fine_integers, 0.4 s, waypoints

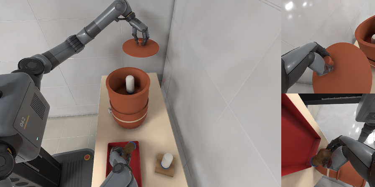R 462 -126 138, 48 63 -61, -80 60 -1, 38, tips 17 20 123, 26 77 125, 6 73 125, -14 42 56. L 656 426 428, 8 -6 -100, -81 58 -10, 19, tips 17 -29 123, 25 -65 125, 6 -64 124, -14 -58 121. Camera 471 -431 908, 15 66 -74, 98 -20 2
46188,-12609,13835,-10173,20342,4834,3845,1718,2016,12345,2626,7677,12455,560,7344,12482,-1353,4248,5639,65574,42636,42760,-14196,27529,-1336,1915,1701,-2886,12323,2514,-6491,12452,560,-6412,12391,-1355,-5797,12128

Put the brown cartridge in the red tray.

46197,-12942,8625,-10208,20209,4943,2391,2044,5509,11146,2425,5570,11958,560,5693,11918,-1342,4252,5631,65477,42573,43054,-14188,27516,-1341,498,2247,-6583,10720,2316,-4104,11542,560,-4897,11676,-1372,-5789,12130
